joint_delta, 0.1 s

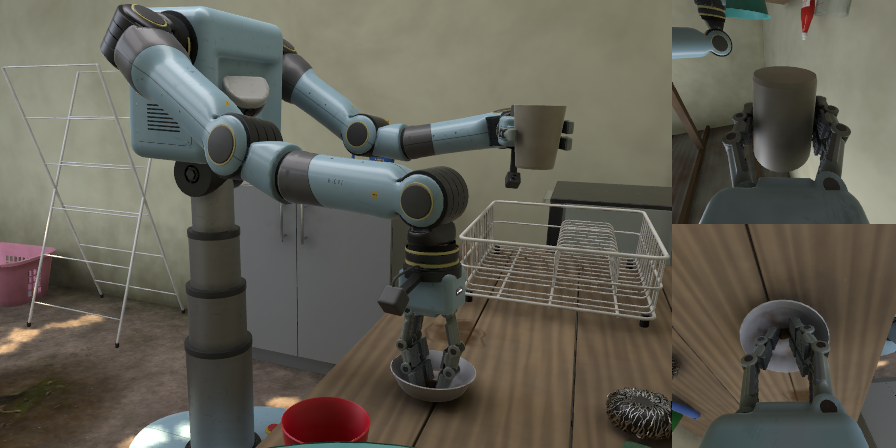R joints 56 16 34 10 -85 -94, 630 -419 13, 5 -1 -100, -98 17 -5, 14. L joints 55 -12 47 77 -62 -78, 710 -94 300, 35 -94 -1, 94 35 -1, 71. Torso joints 433. Camera 774 -1041 348, -40 89 -21, 91 41 0

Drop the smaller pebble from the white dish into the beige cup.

R500499494499505500497 L501500497501501499499
